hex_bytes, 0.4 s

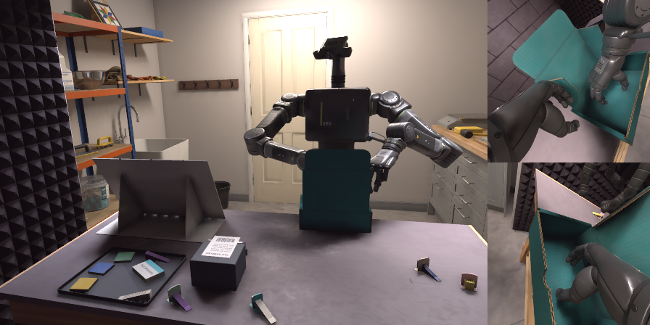R 305 497 1124, 0 100 -1, 65 0 -76, 58, tips 15 9 124, 22 83 125, 6 82 125, -10 40 66, -21 39 59. L 416 377 1079, -14 98 -11, 75 18 63, 35, tips 15 -21 125, 24 -72 126, 5 -70 125, -10 -40 66, -21 -39 59. Base. Camera 1414, -1 24 97, 100 4 0

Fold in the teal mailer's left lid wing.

7FF7F17FC7F97FF800ACC7FA7F38027F880C8057FD8087FC8018007E58078017E080A62486580B76F4F29CA8008008007FE8057F380A7E2806800800800800800800800800800
